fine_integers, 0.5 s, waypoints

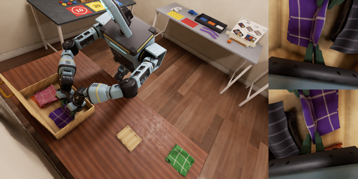R 652 -30 38, 36 8 -93, 93 1 36, 13. L 651 80 39, 36 -9 -93, -93 -2 -36, 6. Base. Camera 864 605 1005, -57 -30 -76, -64 74 19
65171,-2953,3823,20204,20789,4592,1256,65106,7984,3911,-20594,20577,-4773,576,0,0,0

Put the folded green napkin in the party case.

65168,-2993,3916,20202,20785,4597,3156,65134,8015,3967,-20578,20534,-4866,2993,-33,23,-1
